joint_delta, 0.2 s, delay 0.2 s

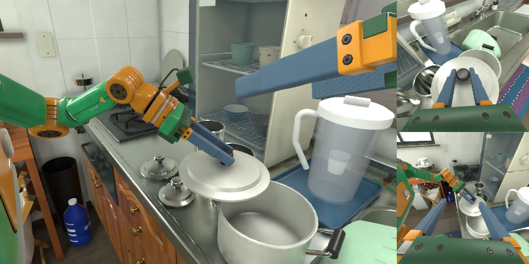R joints 57 66 -20 100 -48 82 -34, 356 -133 1210, 17 90 -41, 97 -23 -10, 80. L joints 35 36 -38 122 -138 65 16, 453 38 1027, 63 -53 -57, -64 -77 0, 31. Torso joints 849. Camera 159 -257 1265, 55 72 -42, 80 -59 2

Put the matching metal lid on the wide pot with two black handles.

R499502501503501498501500 L607301398336407569537470
